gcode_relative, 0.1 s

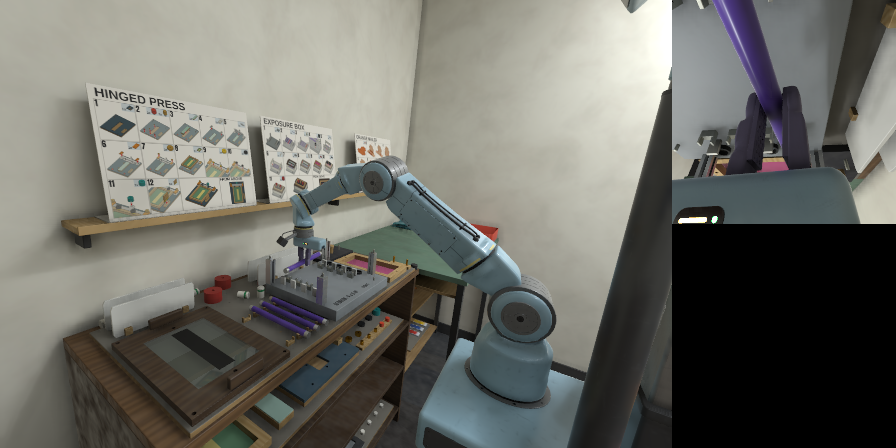R 690 -41 907, -1 0 -100, 99 13 -1, 14. Base. Camera 63 704 1254, 54 -81 -21, -82 -57 6

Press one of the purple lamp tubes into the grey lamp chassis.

G91 G1 X3.7 Y-6.9 Z-0.9 A0.2 B0.2 C-2.3 S0.5
